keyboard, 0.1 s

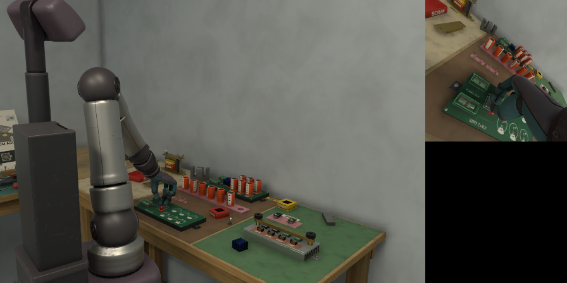R -170 533 1360, -1 100 1, 69 0 72, 4, tips 14 37 124, 23 56 125, 6 56 125, -10 40 66, -22 39 60. Base. Camera 574, 1 22 98, 100 -2 0

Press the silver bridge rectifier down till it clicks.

> d5 r15 s2 e2 z7 thumb 0 -1 1 middle 0 1 1
